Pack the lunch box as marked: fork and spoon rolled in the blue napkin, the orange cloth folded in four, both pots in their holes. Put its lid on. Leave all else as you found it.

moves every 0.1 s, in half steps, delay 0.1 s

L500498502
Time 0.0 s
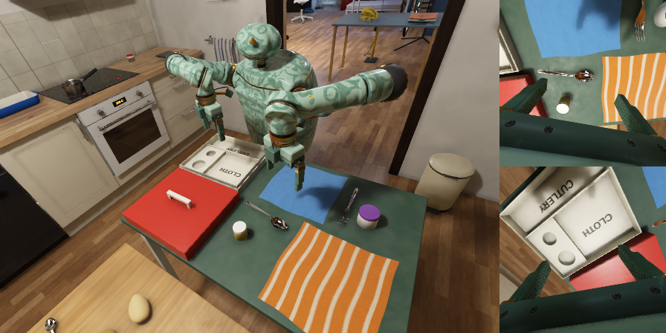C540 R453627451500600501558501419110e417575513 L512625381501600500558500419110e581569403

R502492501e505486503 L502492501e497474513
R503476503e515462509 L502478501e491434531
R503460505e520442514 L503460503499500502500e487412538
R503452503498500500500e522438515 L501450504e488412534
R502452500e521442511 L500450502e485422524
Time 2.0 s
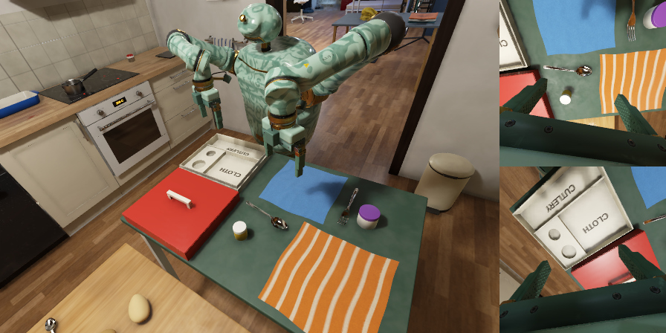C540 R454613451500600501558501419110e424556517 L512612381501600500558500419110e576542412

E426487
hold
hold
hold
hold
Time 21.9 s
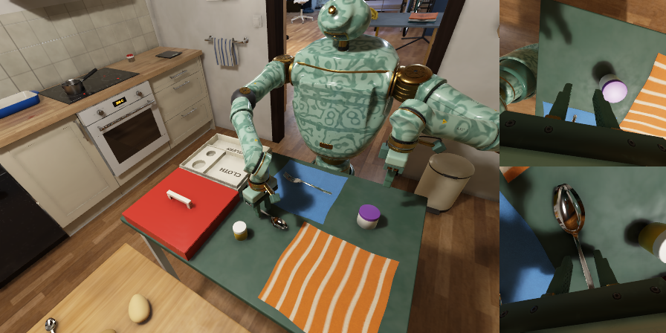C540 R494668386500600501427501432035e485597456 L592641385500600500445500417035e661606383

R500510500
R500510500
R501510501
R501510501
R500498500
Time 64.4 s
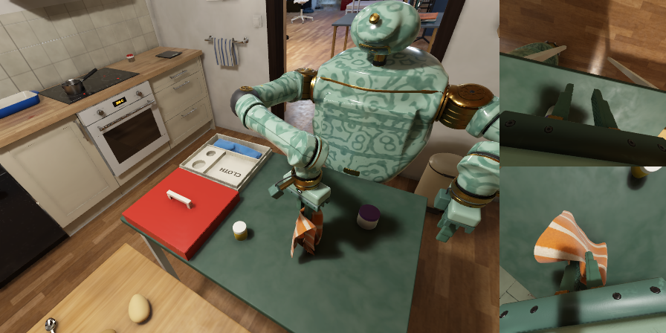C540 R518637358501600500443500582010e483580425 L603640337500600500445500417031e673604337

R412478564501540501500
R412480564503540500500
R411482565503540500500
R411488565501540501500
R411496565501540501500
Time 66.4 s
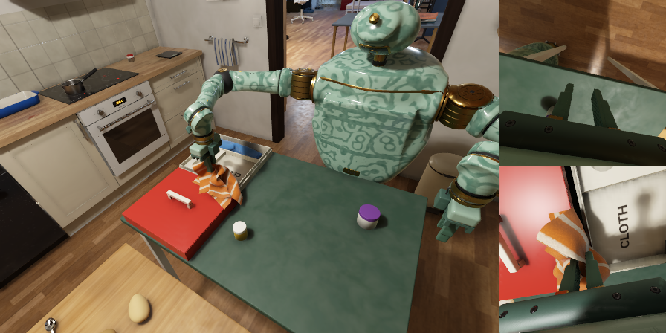C540 R454648425500600500553500585011e467592499 L603640337500600500445500417031e673604337

R547532576
R545536570
R541540566
R534540555
R528538545
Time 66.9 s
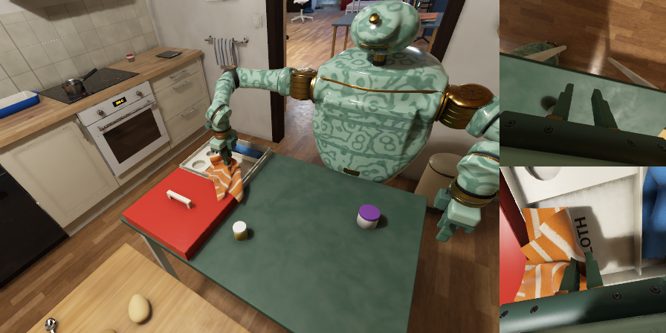C540 R466658444500600500553500585011e476596517 L603640337500600500445500417031e673604337

R524538538
R520534531
R512520516
hold
R501500501
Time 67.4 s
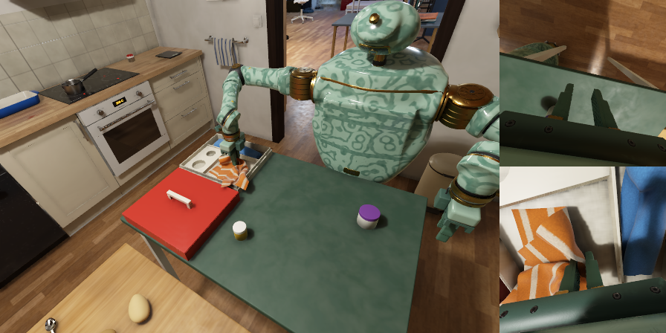C540 R471666452501600500553499585011e479596522 L603640337500600500445500417031e673604337

hold
hold
hold
hold
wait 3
R500500500500500500513
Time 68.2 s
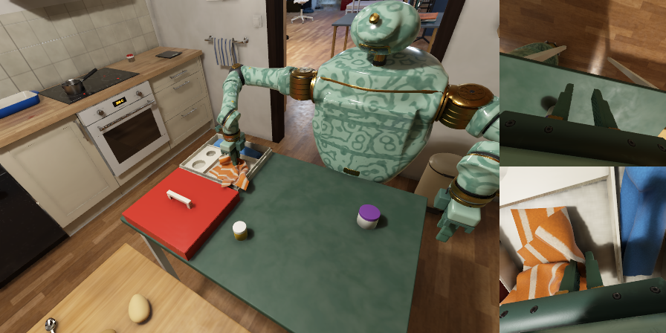C540 R471666452501600500553499585011e479596522 L603640337500600500445500417031e673604337

hold
hold
hold
R505494509e508506509
R514486525e519506526
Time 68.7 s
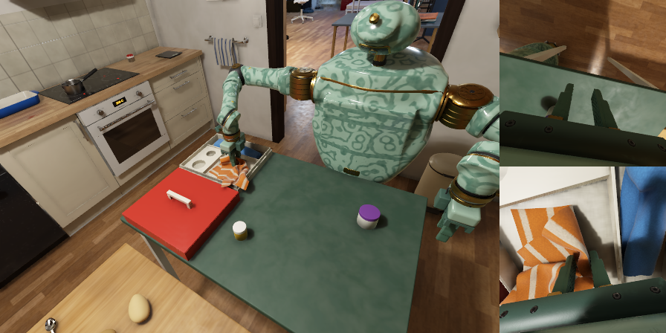C540 R471666452501600500553499585024e480597523 L603640337500600500445500417031e673605337

R525474534e531506537
R534460534501500501500e532506538
R538460515e516502518
R535474473
R526500455
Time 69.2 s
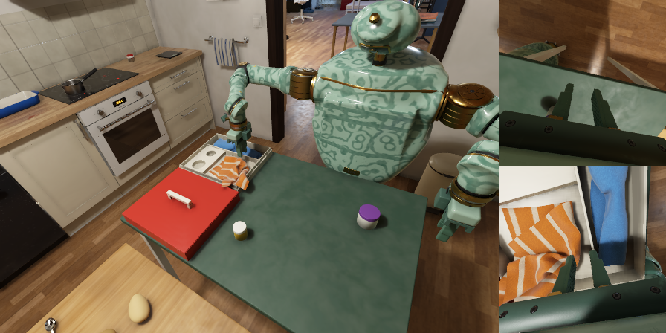C540 R479657456500600501553500585024e484597527 L604640337500600500445500417031e673604337

R516528464
R508544482499500499500
R503550494
R500532500
R500494500
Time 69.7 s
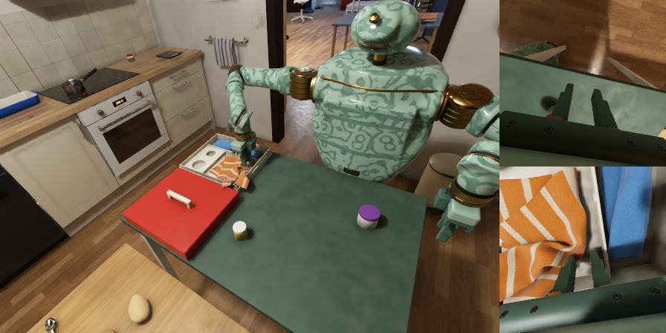C540 R481667451501600501553499585024e479597521 L603640337500600500445500417031e673604337

R501460501
R501440501
R501436501
R503444500
R500462500
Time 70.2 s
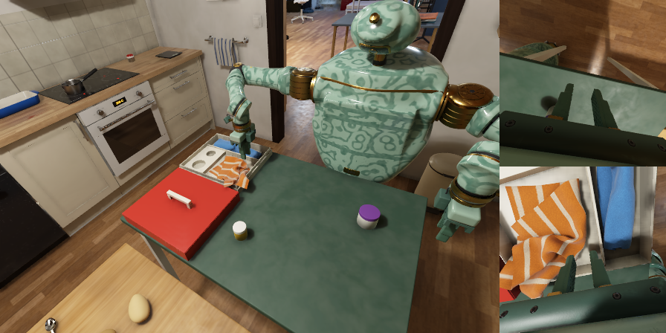C540 R482653451500600500553500585024e480596523 L603640337500600500445500417031e673604337

R500482500
hold
hold
hold
B498497500
B494490500
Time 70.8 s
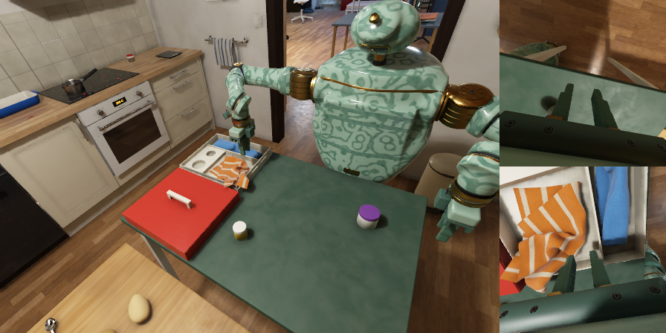C540 R482651450501600501553499585024e480596523 L603640337500600500445500417031e673604337

B490483500
B485477500
B482471500
B479466500
B477463500
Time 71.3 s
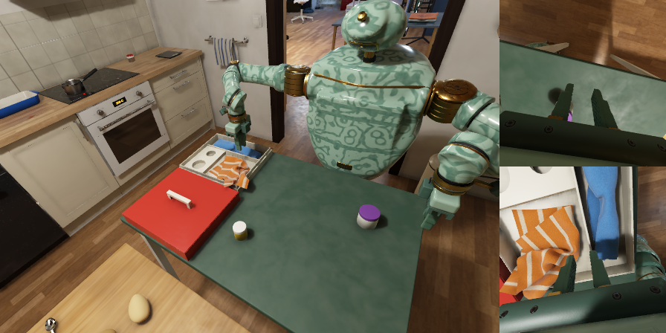C540 R476651463500600501553499585024e473596538 L598640350500600500445500417031e666604352

B475461499
B475461499
R501498501 B476461500
B478464500
B480468500
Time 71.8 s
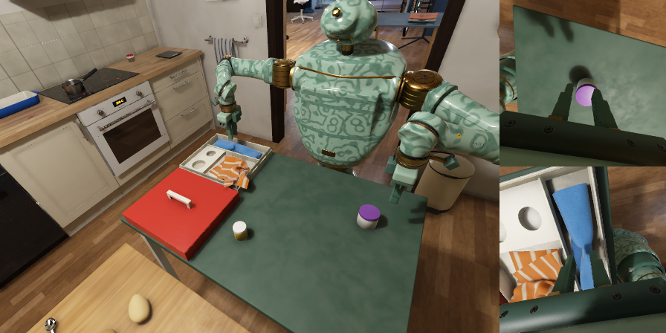C540 R466651486501600501553499585024e463596560 L587640373500600500445500417031e656604374

B483473500
B487479500
B491486500
hold
hold
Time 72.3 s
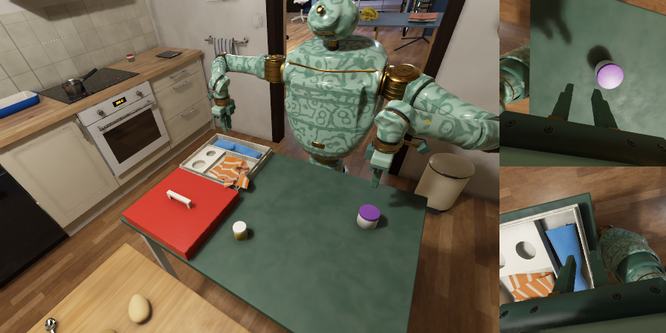C540 R460651499501600500553499585024e458596571 L581640385500600500445500417031e652604385

hold
hold
hold
R490502466500500500505 L466502507495516507500
R481502428500500500511 L432508511489532515500
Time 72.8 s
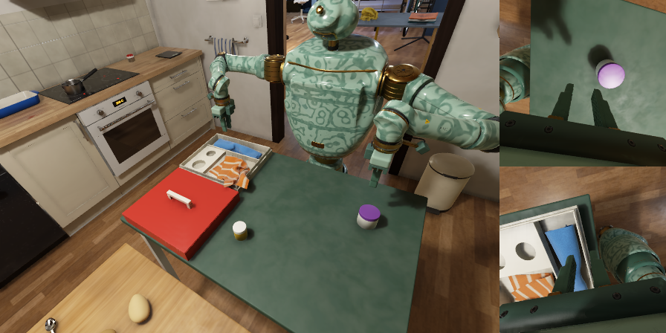C540 R460651498501600500553499585026e456596568 L581640385500600500444499417031e650605384

R472506404 L407510514486540521500
R471506397497500500505 L397510518485544522503
R472504393 L394508521483548523500e421566499
R471506391499500501504 L391508520483550526500e419576509
R469518395 L391510520483548526500e421580520
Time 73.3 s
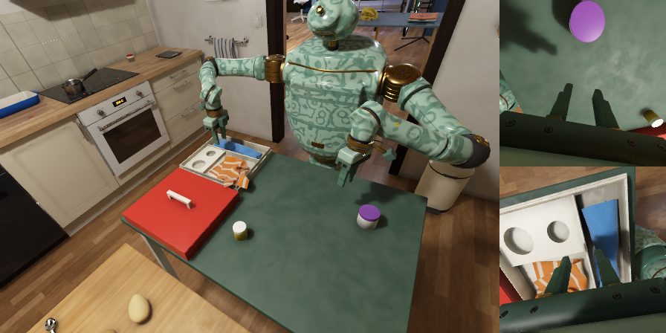C540 R452653471500600501553499585044e444593540 L555643390479597491418477448034e629620382

R471530402 L393514522483548526500
R477542424497500500500 L393516525487548528500
R481548447 L395518528493548531504
R489534473 L395522531498546534500e436590569
Re499498493 L397528529504546534500e439580575
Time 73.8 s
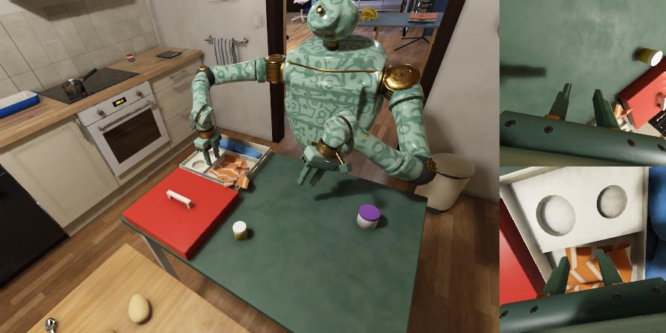C540 R446662451501600501553499585044e442596523 L528646396455589496412455487038e613637391

L398530531505548536500e441562572
L401528531505546536505e443544565
L404530531505544536500e441528557
L404530531505544536500e438512548
L412526529504540531500e439498537
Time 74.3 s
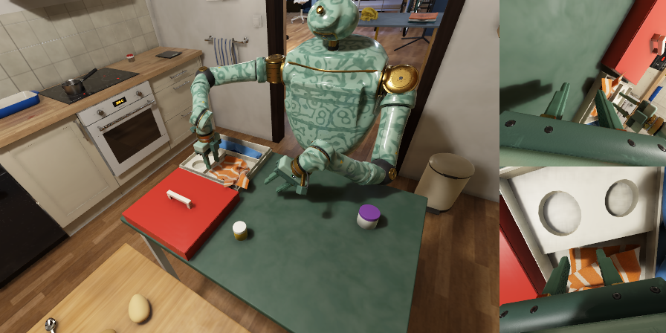C540 R445663450500600500553500585044e442596522 L498655405434569529434428522043e593652411

L430520524503534527500e444490527
L460510515502520517500
L487502504
hold
hold
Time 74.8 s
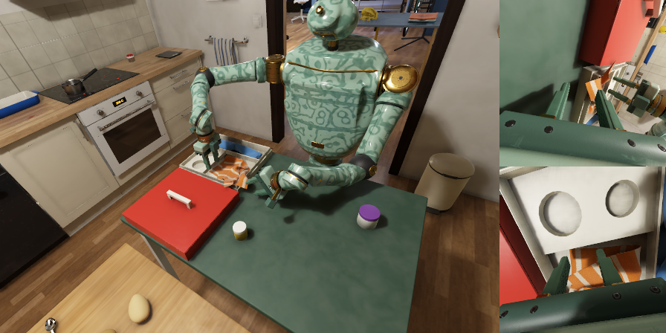C540 R445663450500600500553500585044e442596522 L485658409432558545452418532043e585650414

R503508500500506500500 L490506509
R506516500500512500500 L478514520
R508520500500514500500 L473514524
R508518500500514500500 L474510521
R506510500 L475506517
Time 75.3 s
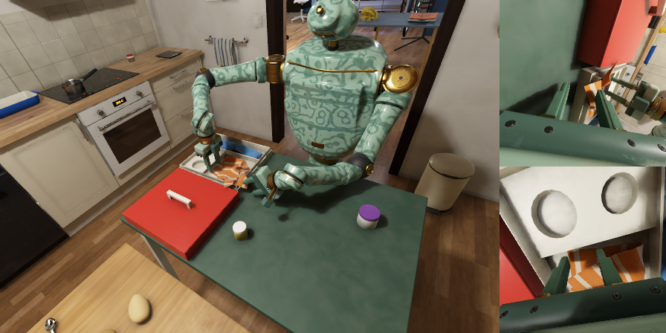C540 R447667450500600500560500580044e442598521 L481661413432558545452418532043e581650417

L479502516
L487500509
L496498504
hold
L503500500500500500480
